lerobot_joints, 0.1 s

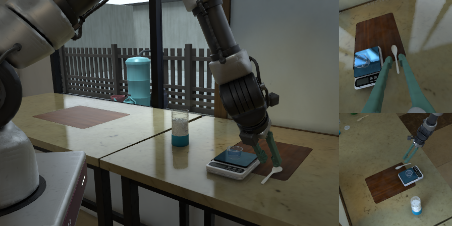R joints -24 45 -16 115 -56 -34 -144, 619 209 981, 49 45 -75, 67 -75 -1, 19. Torso joints 308. Camera 270 -488 1290, 12 96 -24, 99 -13 -2
{"j1.pos": -24.1, "j2.pos": 45.3, "j3.pos": -16.1, "j4.pos": 115.3, "j5.pos": -56.1, "j6.pos": -34.3, "j7.pos": -143.6, "grip.pos": 20, "t1.pos": 307.6}

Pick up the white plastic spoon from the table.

{"j1.pos": -25.0, "j2.pos": 49.8, "j3.pos": -17.3, "j4.pos": 115.2, "j5.pos": -50.8, "j6.pos": -38.1, "j7.pos": -148.6, "grip.pos": 20, "t1.pos": 307.4}
